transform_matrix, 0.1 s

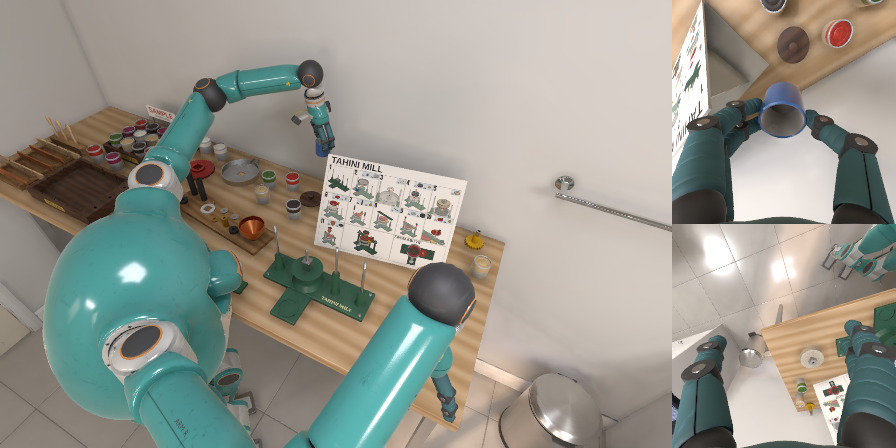R 416 -394 344, 0 -1 -100, -49 87 -1, 126, tips 0 -75 146, 12 74 147, -12 74 147. L 526 405 261, 17 4 -98, -13 99 2, 42, tips 0 29 146, 12 -31 147, -12 -29 146. Base. Camera 218 -575 926, 24 66 -71, 95 -32 3
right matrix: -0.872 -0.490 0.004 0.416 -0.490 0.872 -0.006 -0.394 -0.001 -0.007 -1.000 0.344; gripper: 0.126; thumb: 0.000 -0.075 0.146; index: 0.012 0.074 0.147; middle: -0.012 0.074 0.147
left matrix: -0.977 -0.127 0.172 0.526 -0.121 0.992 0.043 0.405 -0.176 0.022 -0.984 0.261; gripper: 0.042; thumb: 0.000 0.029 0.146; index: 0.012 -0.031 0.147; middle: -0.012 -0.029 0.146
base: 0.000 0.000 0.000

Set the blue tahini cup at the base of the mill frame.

right matrix: -0.872 -0.490 0.005 0.416 -0.490 0.872 -0.006 -0.395 -0.001 -0.007 -1.000 0.344
left matrix: -0.987 0.009 0.158 0.508 0.012 1.000 0.018 0.371 -0.158 0.019 -0.987 0.299; gripper: 0.027; thumb: 0.000 0.018 0.143; index: 0.012 -0.021 0.145; middle: -0.012 -0.022 0.145
